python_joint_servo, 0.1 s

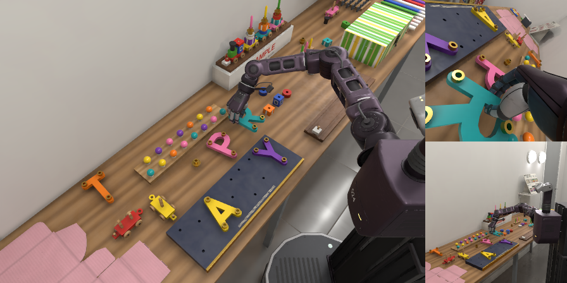R joints 53 88 -69 83 127 -58 -73, 403 -444 75, 1 0 -100, 62 79 0, 17, tips 12 23 105, 20 52 106, 6 53 105, -8 34 52, -17 33 48. Torso joints 646. Base. Camera 489 378 994, 1 -61 -79, -100 -1 -1
arm.servo_j([0.925, 1.543, -1.198, 1.444, 2.225, -1.013, -1.278])
arm.gripper.move(0.017)
arm.move_thumb(0.012, 0.023, 0.105)
arm.move_index(0.020, 0.052, 0.106)
arm.move_middle(0.006, 0.053, 0.105)
arm.move_ring(-0.008, 0.034, 0.052)
arm.move_little(-0.017, 0.033, 0.048)
torso.move(0.646)
base.move(0.000, 0.000, 0.000)

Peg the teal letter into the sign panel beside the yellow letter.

arm.servo_j([0.976, 1.570, -1.140, 1.608, 2.124, -1.026, -1.070])
arm.gripper.move(0.003)
arm.move_thumb(0.014, 0.039, 0.101)
arm.move_index(0.018, 0.042, 0.103)
arm.move_middle(0.005, 0.047, 0.103)
arm.move_ring(-0.008, 0.034, 0.050)
arm.move_little(-0.017, 0.033, 0.047)
